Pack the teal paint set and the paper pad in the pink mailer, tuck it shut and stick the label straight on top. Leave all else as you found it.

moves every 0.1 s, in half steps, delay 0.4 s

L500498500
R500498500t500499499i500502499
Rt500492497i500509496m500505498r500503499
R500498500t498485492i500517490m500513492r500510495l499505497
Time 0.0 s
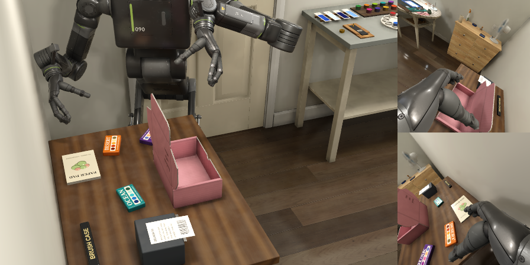C535 R398720609583549473459522412096t515488623i521606624m504606625r487607622l472604602e370734710 L498668574445555438418478553096t515512623i521394624m504394625r487393622l472396602e572667636

Rt499481487i500521485m500518487r500513492l499511492
Rt499484487i500514488m500517486r500519485l498517485
Rt501490491i500509490m500512491l499513488
Rr500509492
Rl499505494
Rt501501500i500500501m500499500r500501500l500501498
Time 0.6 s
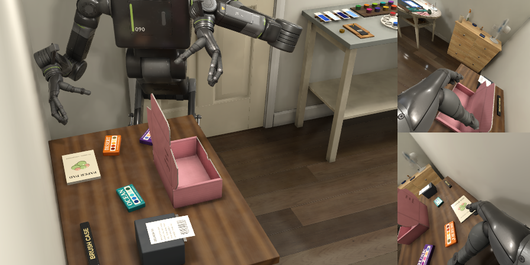C535 R398720609583549473459522412096t514474616i521621617m504619618r487616617l471610599e370734710 L498668574445555438418478553096t515512623i521394624m504394625r487393622l472396602e572667636

R510500494501502503500t500507506i500494506m500493506r500494506l502495505
R521500484505504507500t500511508i500491507m500491507r500492507l501496505
R547500468511510514500t500508506i500495502m500497501l501497504
R574502450517514520500t500498499i500496502m500498501l500501500
R596504441522520527500t500499500i500497503m500496503r500496503l501496504
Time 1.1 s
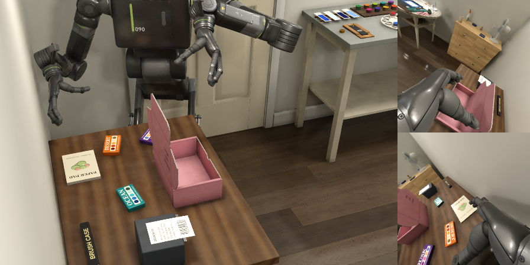C535 R398720609583549473459522412096t515464607i521629607m504630609r487630605l470624585e370734710 L498668574445555438418478553096t515512623i521394624m504394625r487393622l472396602e572667636

R606506439524524532500i500498502m500497503r500497502l501497503
R608510449527526536500t500503502i500498502m500497503
R606514461528526538500t500504502m500501500e563478355
R581514475523522534500t500512506i500492504m500496502e534468381
R541512485516516526500t500501501i500499501m500499501e511470419
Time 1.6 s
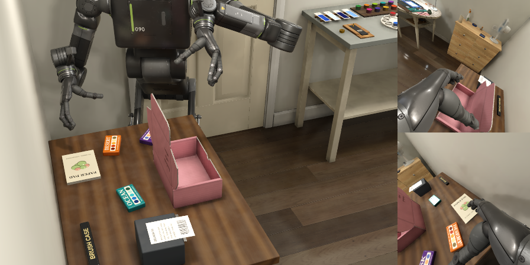C535 R411722600573562472448525418096t515471613i521621614m504622615r487622612l471618591e374737692 L498668574445555437418478553096t515512623i521394624m504394625r487393622l472396602e572667636

R514512489513510515500t500505502i500497501m500497501e504478451
R507510490510508512500t500496498i500504499m500501500e498478459
R527502486506502510500i500503498e447438422
R512508488509506513500t500496498e392384389
R469522472519516520500i500500499e399374397
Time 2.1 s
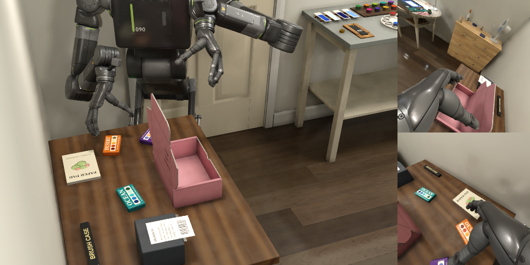C535 R431726591547585475426522436096t515479618i521615618m504618618r487620614l472616593e386733662 L498668573445555438418477553096t515512623i521394624m504394625r487393622l472396602e572667635

R433534451524524528500e442396424
R422532432524522528500e478428449
R499498502500500500500
hold
hold
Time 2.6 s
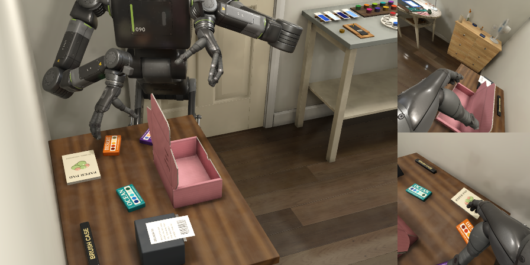C535 R432729587534592479419517444096t515476616i521618616m504619618r487620614l472616593e373715642 L498668573445555438418478553096t515512623i521394624m504394625r487393622l472396602e572667636

hold
hold
hold
B497506496
B491517487
